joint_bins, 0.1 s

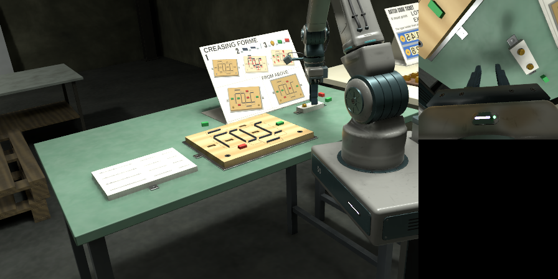R joints 81 25 -16 116 11 41 -89, 36 -441 71, 1 1 -100, -24 -97 -1, 32. Torso joints 519. Base. Camera 554 857 517, -10 -92 -38, -98 15 -10

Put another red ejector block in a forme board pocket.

135 135 126 117 130 133 126 74 128 128 128 128
